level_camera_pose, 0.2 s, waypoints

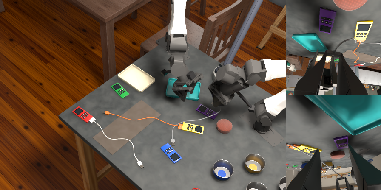R 214 1333 1161, 48 80 -37, 62 0 79, 56. L 327 1275 1069, -50 81 32, -55 -1 -83, 25. Camera 1392, 1 75 66, 100 -2 0
R554833540548580463562500579056 L582819517450581532445499417025

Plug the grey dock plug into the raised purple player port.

R563834537549580464559500580056 L582819517450581532445499417015
